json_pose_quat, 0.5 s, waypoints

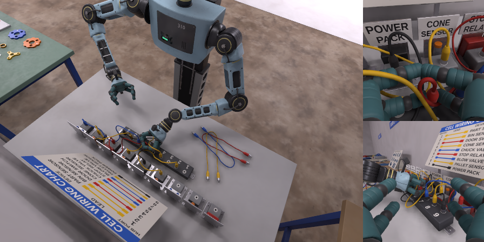R 398 -110 155, 53 84 9, 85 -53 0, 70, tips 19 -43 129, 19 43 129, -19 43 129, -19 -43 129. L 541 104 66, 90 -23 -37, -25 -97 0, 0, tips 19 2 109, 19 -7 111, -19 -1 106, -19 23 109. Base. Camera 807 419 930, -49 -24 -84, -52 85 6
{"right": {"position": [0.398, -0.110, 0.155], "rotation": [0.357, -0.591, -0.325, -0.646], "gripper": 0.070, "thumb": [0.019, -0.043, 0.129], "index": [0.019, 0.043, 0.129], "middle": [-0.019, 0.043, 0.129], "ring": [-0.019, -0.043, 0.129]}, "left": {"position": [0.541, 0.104, 0.066], "rotation": [0.070, 0.821, -0.106, 0.557], "gripper": 0.000, "thumb": [0.019, 0.002, 0.109], "index": [0.019, -0.007, 0.111], "middle": [-0.019, -0.001, 0.106], "ring": [-0.019, 0.023, 0.109]}, "base": [0.000, 0.000, 0.000]}

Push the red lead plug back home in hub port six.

{"right": {"thumb": [0.019, -0.043, 0.128], "index": [0.019, 0.042, 0.129]}, "left": {"position": [0.542, 0.103, 0.065], "rotation": [0.069, 0.820, -0.106, 0.558], "gripper": 0.045, "thumb": [0.019, 0.031, 0.116], "index": [0.019, -0.033, 0.116], "middle": [-0.019, -0.036, 0.116], "ring": [-0.019, 0.034, 0.116]}}
